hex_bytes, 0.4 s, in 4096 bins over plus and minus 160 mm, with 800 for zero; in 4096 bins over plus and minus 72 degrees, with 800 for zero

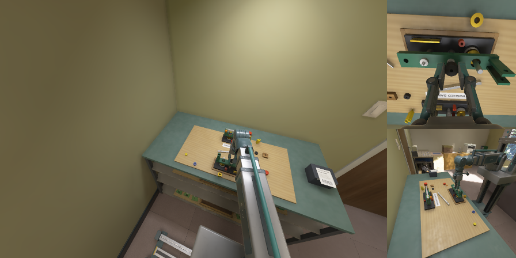R 253 725 475, 0 100 0, -96 0 28, 24. Base. Camera 844, 0 69 73, 100 0 0

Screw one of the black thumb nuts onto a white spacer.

801800871800800800FFF800800800
